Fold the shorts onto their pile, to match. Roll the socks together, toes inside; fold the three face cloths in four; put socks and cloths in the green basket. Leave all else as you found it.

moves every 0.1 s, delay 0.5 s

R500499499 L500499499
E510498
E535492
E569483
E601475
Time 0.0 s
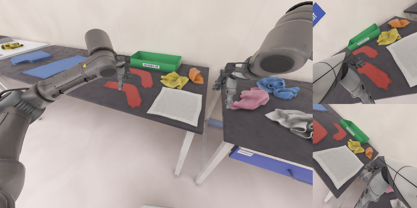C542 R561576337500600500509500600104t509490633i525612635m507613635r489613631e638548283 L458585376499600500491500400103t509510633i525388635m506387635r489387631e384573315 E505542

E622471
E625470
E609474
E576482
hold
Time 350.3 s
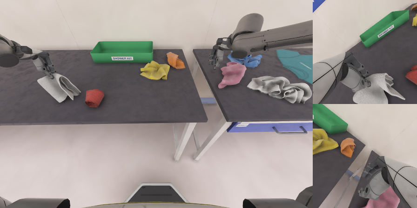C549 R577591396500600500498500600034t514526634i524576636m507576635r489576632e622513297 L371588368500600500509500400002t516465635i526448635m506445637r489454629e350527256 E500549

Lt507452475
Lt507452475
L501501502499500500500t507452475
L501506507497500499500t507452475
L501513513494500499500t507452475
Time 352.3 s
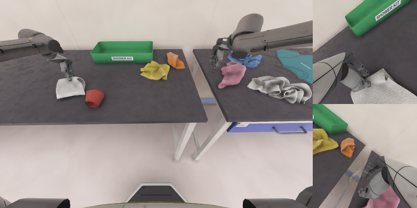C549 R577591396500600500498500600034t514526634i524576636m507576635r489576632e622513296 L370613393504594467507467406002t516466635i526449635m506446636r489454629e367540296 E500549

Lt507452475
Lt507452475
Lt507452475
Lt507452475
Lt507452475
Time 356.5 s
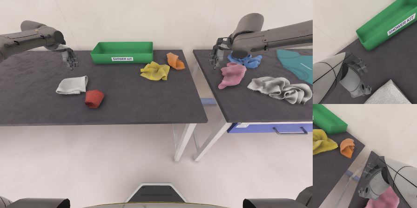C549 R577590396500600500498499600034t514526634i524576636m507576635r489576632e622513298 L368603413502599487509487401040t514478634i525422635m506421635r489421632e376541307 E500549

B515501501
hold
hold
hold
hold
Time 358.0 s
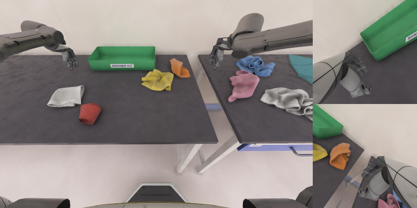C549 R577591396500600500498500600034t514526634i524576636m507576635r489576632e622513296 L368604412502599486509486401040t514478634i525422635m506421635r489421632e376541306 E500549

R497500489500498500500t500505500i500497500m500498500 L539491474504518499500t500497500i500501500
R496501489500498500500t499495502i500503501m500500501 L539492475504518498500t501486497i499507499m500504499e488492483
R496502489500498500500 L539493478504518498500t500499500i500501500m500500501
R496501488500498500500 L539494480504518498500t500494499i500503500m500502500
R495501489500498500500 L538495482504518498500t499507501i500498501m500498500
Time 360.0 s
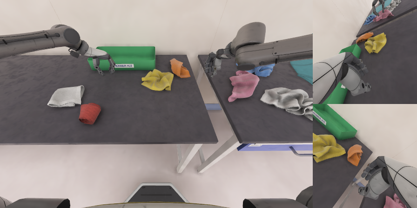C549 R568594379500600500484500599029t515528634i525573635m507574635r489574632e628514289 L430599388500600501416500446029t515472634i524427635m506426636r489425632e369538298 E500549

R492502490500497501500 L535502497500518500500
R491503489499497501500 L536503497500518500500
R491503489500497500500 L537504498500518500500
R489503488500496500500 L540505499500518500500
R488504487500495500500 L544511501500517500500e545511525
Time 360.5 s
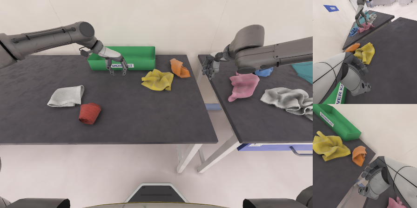C549 R565594375500600500479500598029t515528634i525573635m507574635r489574632e628513289 L447600386500600500403500477029t515472634i524427635m506426636r489426632e378542308 E500549

R487505486500494500500 L546518503500516500500
R487506487500494500500 L536523504500513500500
R488506489500494500500 L522526504500510500500
R489504492500496500500 L509524503
R491502495500497500500 L503520502
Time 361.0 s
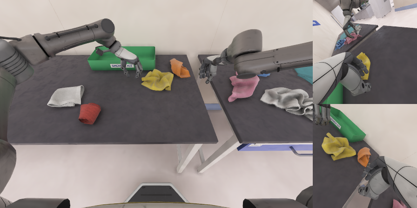C549 R560596370500600500473500596029t515528634i525573635m507574635r489574632e629514288 L466603386500600500401500510029t515472634i524427635m506426636r489426632e393547319 E500549

R494500497 L500512501
hold
hold
hold
hold
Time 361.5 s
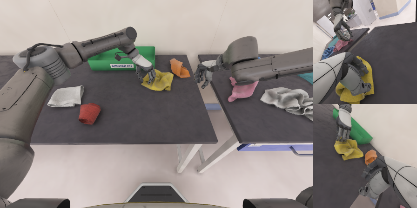C549 R554600365500600500464500593029t515528634i525573635m507574635r489574632e629516289 L482615388500600500405500531029t515472634i524427635m506426636r489425632e411555327 E500549

hold
L498499499
hold
L498499499
hold
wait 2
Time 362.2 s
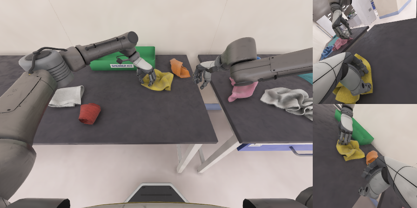C549 R553600364500600500463500593029t515528634i525573635m507574635r489574632e628516290 L482618389500600500405500530029t515472634i524427635m506426636r489426632e412557327 E500549

hold
L499501499
L499502499
L500503499
L500503499
L500503498
L499503498
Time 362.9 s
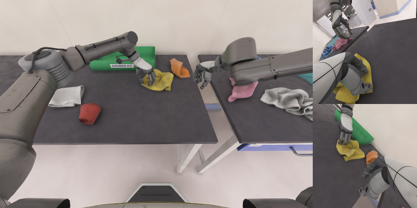C549 R553600364500600500463500593029t515528634i524573635m507574635r489574632e628516290 L482618389500600500405500530029t515472634i524427635m506426636r489426632e412557327 E500549

L499503499
L499504499i501499500
Lm500499500
hold
hold
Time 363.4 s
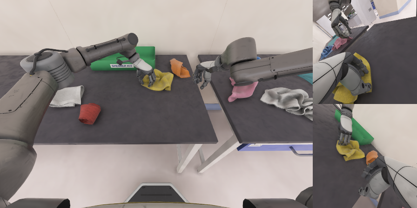C549 R553600364500600500463500593029t515528634i525573635m507574635r489574632e628516290 L482620389500600500405500530029t515472634i524427635m506427635r489426632e412558327 E500549

Lt500497500i500502500m500503500r500504500
L500503498t501496500i500503500m500504500r500506500
hold
L501503498t501496500i500503500m500504500r500506500
Lt501496500i500503500m500504500r500506500
L500504498i500503501m500504501r500506500
L500503498t501496501i500503501m500504501r500506500
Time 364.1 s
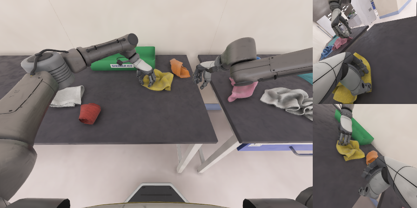C549 R553600364500600500463500593029t515528634i525573635m507574635r489574632e628516290 L482620389500600500405500530027t515472634i525428635m506428635r489427632e412558328 E500549

L501503498t501496500i500504500m500504500r500506500
Lt501495500i500505500m500505500r500506500
L500504498t501494500i500505500m500505500r500506499
L500503498i500505500m500504500r500506499
Lt501494500i500505500m500505500r500506500
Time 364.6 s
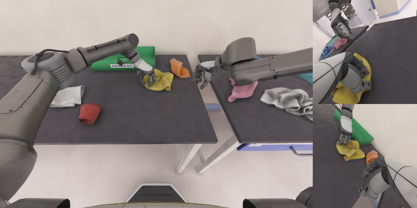C549 R553600364500600500463500593029t515528634i524573635m507574635r489574632e628516290 L483620389500600500405500530017t516467634i525433635m506434635r489437632e413558328 E500549

Lt501493499i500506499m500505500r500504500
L499503498t501497499i500507499
L498503498i499504499m500505500
L498502499i499502499m500506500
Li499502499m500504499
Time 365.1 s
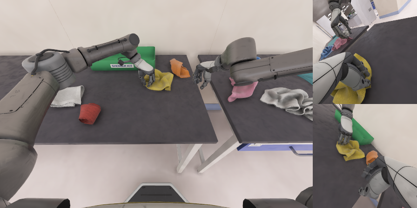C549 R553600364500600500463500593029t515528634i525573635m507574635r489574632e628516290 L484620389500600500405500530006t516462635i525439636m506440635r489446631e413558328 E500549

Lt502481494i498510496m499504497
Lt504465485i496519492m499508494
Lt506455476i495525488m499512493
L499502498t506456476i495524488m499513493
L499498498t506457476
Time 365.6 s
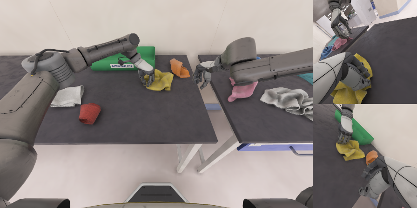C549 R553600364500600500463500593029t515528634i525573635m507574635r489574632e628516290 L484620389500600500405500531003t516463635i525442636m507445636r489448631e413558328 E500549

L496493497500499500500t506457476
L493488495500497500500t506457476
L489483493500496500500t506458477m501513493
L486480491500494499500t506458477
L484482491500491499500t506458477
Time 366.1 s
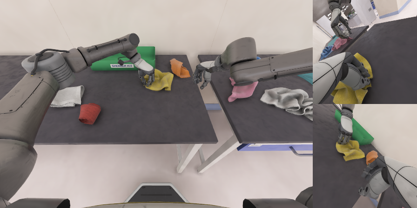C549 R553600364500600500463500593029t515528634i524573635m507574635r489574632e628516290 L484620389500600500405500531000t517460635i524444635m506444636r489448631e413558328 E500549

L482486490500487500500t506458476i495525487
L480489490500484500500t506458476m499514492e470487487
L478490489500483500500t506458476
L477491488499483499500t506458476
L476493487499483499500t506458476
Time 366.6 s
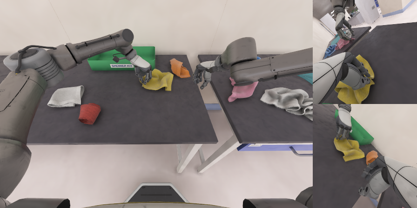C549 R553600364500600500463500593029t515528634i525573635m507574635r489574632e628516290 L480614386500600500403500525000t517458634i525443636m506444636r489448631e406555325 E500549

L477495488500484500500t506458476
L479496489500486500500t506458476
L483497491500489500500t506458476
L488499493500492500500t506458476
L494500496t506458476
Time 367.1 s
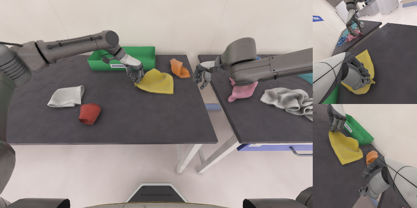C549 R553600364500600500463500593029t515528634i525573635m507574635r489574632e628516290 L469608381500600500400500495000t517458634i525444636m509443636r489448631e389548317 E500549

Lt506458476
Lt506458476
Lt506458476
Lt506458476
Lt506458476
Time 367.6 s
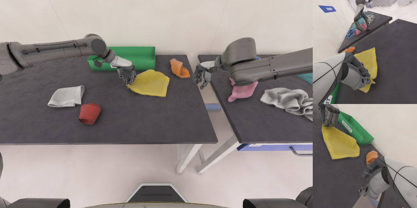C549 R553600364500600500463500593029t515528634i524573635m507574635r489574632e629516290 L460607377500600500403500474000t517458634i525444636m509443636r489448631e377544308 E500549

Lt506458476
Lt506458476
Lt506458476
L500499498t506458476
Lt506458476
L500499499t506458476
Lt506458476
R496500499500499500500 Lt506458476
R483500501500497500500 Lt506458476
R469500502500494500500 Lt506458476
R457501503500491500500 Lt506458476
R451503504500490500500e470500532 Lt506458476
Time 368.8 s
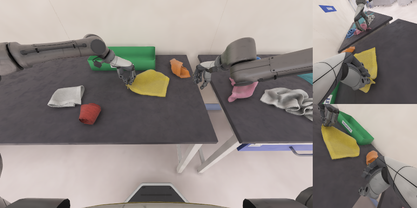C549 R553600364500600500463500593029t515528634i525573635m507574635r489574632e629516290 L460607376500600500403500474000t517458634i525444636m509443636r489448631e377544307 E500549

R451505504500489500500e467501532 Lt506458476
R454507504500489500500e468503529 Lt506458476
R457509503500489501500e470506526 Lt506458476
R461510503501489501500 Lt506458476e503499503
R465512503501489501500 Lt506458476
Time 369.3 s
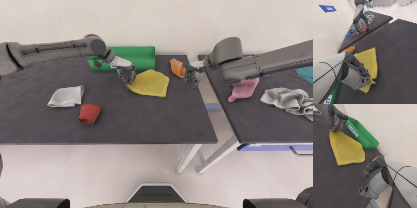C549 R539601366500600500454500589029t515528634i524573635m507574635r489574632e623516297 L460607376500600500403500474000t517458634i525444636m509443636r489448631e377544308 E500549

R468515503500490501500 Lt506458476
R473521502500493501500 Lt506458476
R479525502501496500500 Lt506458476
R486524501501497500500 Lt506458476
R491518500 Lt506458476
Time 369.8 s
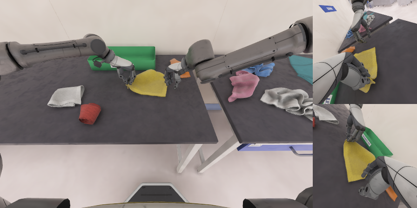C549 R516606368500600500437500578029t515528634i524573635m507574635r489574632e607518311 L460607376500600500403500474000t517458634i525444636m509443636r489448631e377544307 E500549

R496509499 Lt506458476
Lt506458476
Lt506458476
Lt506458476
Lt506458476
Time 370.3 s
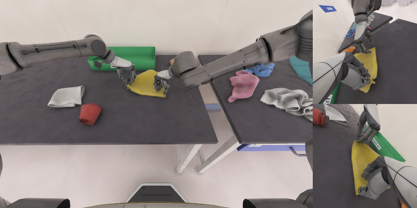C549 R505618369500600500429501571029t515528634i525573635m507574635r489574632e597527320 L460607376500600500403500474000t517458634i525444636m509443636r489448631e377544307 E500549

Lt506458476
R501499499 Lt506458476
Lt506458476
R501499499 Lt506458476
Lt506458476
Lt506458476
Lt506458476
R500500499 Lt506458476
R500501499 Lt506458476
R501502499 Lt506458476
R501503499 Lt506458476
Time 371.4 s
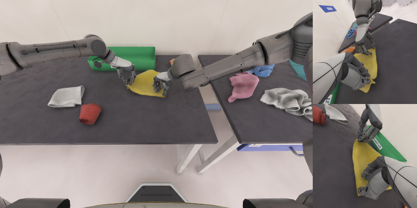C549 R504619369500600500429500571029t515528634i524573635m507574635r489574632e597530321 L460607376500600500403500474000t517458634i525444636m509443636r489448631e377544307 E500549

Lt506458476
R500502499 Lt506458476
R500503499 Lt506458476
Lt506458476
Ri501501500m500501500 Lt506458476
Lt506458476
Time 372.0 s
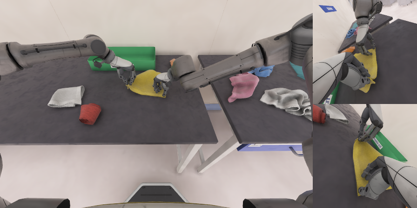C549 R504620369500600500429500571029t515528634i525573635m507574635r489574632e597531321 L460607376500600500403500474000t517458634i525444636m509443636r489448631e377544307 E500549

Lt506458476
Lt506458476
Lt506458476
Rm500501501 Lt506458476
Rt500501500r500499500 Lt506458476
Rt501505500i500497501m500497501r500495500 Lt506458476
R500503499m500495500r500494500 Lt506458476
Rt501505500i500496500m500495500r500494500 Lt506458476
R500503499t501505500i500493500m500494500r500494500 Lt506458476
Rm500495500r500494500 Lt506458476
R500502500t501505500i500494500m500495500r500494500 Lt506458476
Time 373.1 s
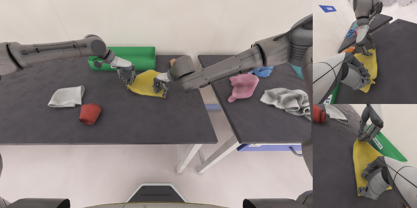C549 R504620370500600500429500571029t515528634i525573635m507573635r489574632e597531322 L460607376500600500403500474000t517458634i525444636m509443636r489448631e377544308 E500549

R500503500t501505500i500493500m500495500r500494500 Lt506458476
Rt501505500i500494500m500495500r500494500 Lt506458476
R500503499t501505500i500493500m500495500r500494500 Lt506458476
R500503499t501505500i500493499m500495500r500494500 Lt506458476
Rt501506500i500493499m500495500r500494499 Lt506458476
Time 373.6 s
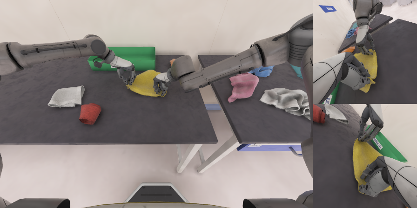C549 R504620370500600500429500571015t516534634i525565636m507565635r489564632e597531322 L460607376500600500403500474000t517458634i525444636m509443636r489448631e377544308 E500549

Rt501507500i499493499m500495500 Lt506458476
Rt501503499m500495500 Lt506458476
R501503499m500494500r500499500 Lt506458476
R501503499t502518495i498491497m499496498 Lt506458476
Rt504534486i495483492m499493495 Lt506458476
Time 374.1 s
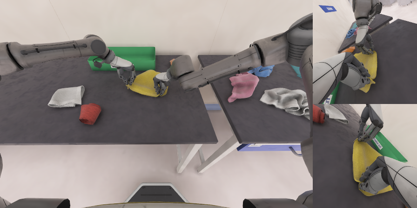C549 R503620370500600500429500571002t517539635i526557636m507558635r489555632e596531322 L460607376500600500403500474000t517458634i525444636m509443636r489448631e377544308 E500549

R501502498t507548475i493476487m499490492 Lt506458476
Rt507546474i492475487m499491494 Lt506458476
Rt506543475m499492496 Lt506458476
Rt505537477 Lt506458476
Rt505535478 Lt506458476
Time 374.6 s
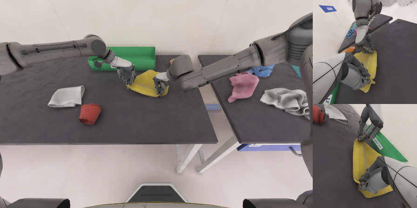C549 R503620371500600500429500571000t517540636i526554636m506552635r489552631e596531322 L460607376500600500403500474000t517458634i525444636m509443636r489448631e377544308 E500549

R502496500500499500500t504535478i491473486 L501497499500499500500t506458476
R505485501500498500500t505535478 L501493499500497500500t506458476
R508472504500497500500t504535478 L501487499500494500500t506458476
R510461506500497500500t504535478 L501481499500492500500t506458476
R511455508500497500500t504535478e493453485 L501475499500492500500t506458476
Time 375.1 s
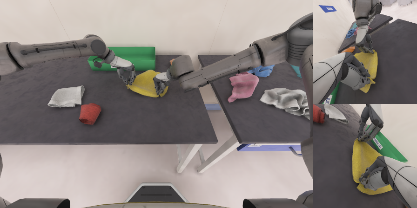C549 R503620370500600500429500571000t519552632i527556636m505544630r489551631e596531322 L460607376500600500403500474000t517458634i525444636m509443636r489449631e377544308 E500549

R510454509t504535479e489453484 L501473500500492500500t506458476e501484498
R509454512500500500500t499493502i497499499m501511505r500504500e487457484 L501469504500492500500t506458476
R508454513500502500500e488464486 L503464507500492500500t506458476
R507455514 L503461510500493501500t506458476
R507456516500502499500t503512494i497488495m500501501 L503459513501493501500t506458476
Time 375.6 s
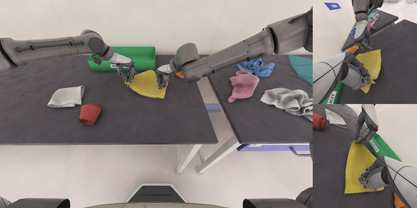C549 R507608373500600500427500568000t519553632i527556636m505544630r489551631e596521319 L460601376500600500406500466000t517458634i525444636m509443636r489449631e376541306 E500549

R507457517500502499500t503514494i497487495 L503458516501493500500t506458476m496515492
R506457517500503499500t502508496i498490496m500502501 L503458517500493500500t506458476
R506457519500503500500t500499499i498495498m500505502 L503459518500493500500t506458476e517483508
R505457520500503500500t499496500i499497499m500505503 L502459519500494500500t506458476e519482508
R505460520500503500500 L502461520501494500500t506458476
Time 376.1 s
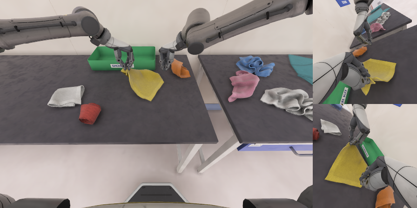C549 R511584380499600500427499568000t519550633i526559637m506549632r489555631e593500310 L461583380500600500412500453000t517458634i525444636m509443636r489449631e378531305 E500549

R503464520e486499506 L502463520501495500500t506458476
R502471518500502500500 L502469518500496501500t506458476
R502477513 L501476514500497501500t506458476
R502486508501502499500 L501485508t506458476
R501493502m500504502 L501492502501499500500t506458476
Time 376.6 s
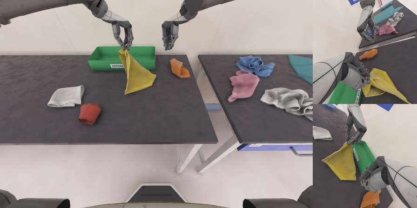C549 R513562390499600499430500572000t519550632i526558636m506549632r489555631e592497309 L462562390500600499418500443000t517458634i525444636m509443636r489449631e385522308 E500549

Rt500498500 L500497499t506458476
Lt506458476
Ri500498500 Lt506458476
Lt506458476
Rm500504502 Lt506458476
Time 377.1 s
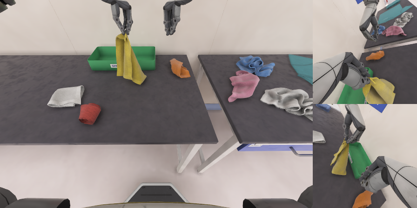C549 R514551398500600500433500574000t519549632i527558636m506550633r489555631e587496310 L462550398500600499421499439000t517458634i525444636m509443636r489449631e393517312 E500549

Ri499498499m500504502 L501500499t506458476
Lt506458476
Lt506458476
Rt500499500 Lt506458476
Lt506458476
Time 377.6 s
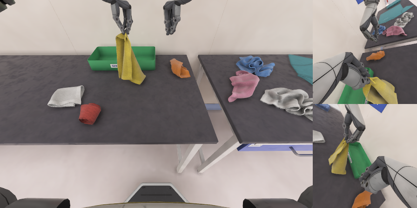C549 R514551398500600500433500574000t518548631i527558637m506550633r489555631e587496310 L462550398500600500421500438000t517458634i525444636m509443636r489449631e393517312 E500549

Lt506458476
Lt506458476
Lt506458476
Ri499498500 Lt506458476
Rm501500500 Lt506458476
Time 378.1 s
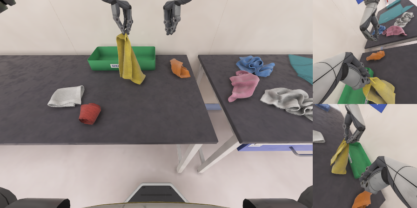C549 R514551398500600500433500574000t518547632i527557636m506553635r489555631e587496310 L462550398500600500421500438000t517458634i525444636m509443636r489449631e393517312 E500549

Rt500501500 Lt506458476
Lt506458476
Rt500501500i500498499 Lt506458476
Lt506458476
Rt500501500 Lt506458476
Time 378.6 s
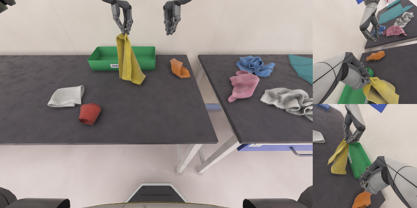C549 R514551398500600500433500574000t518547632i526557637m506554635r489555631e587496310 L462550398500600500421500438000t517458634i525444636m509443636r489449631e393517312 E500549

Ri499498499 Lt506458476
Lt506458476
Rt500501500 Lt506458476
Lt506458476
Lt506458476
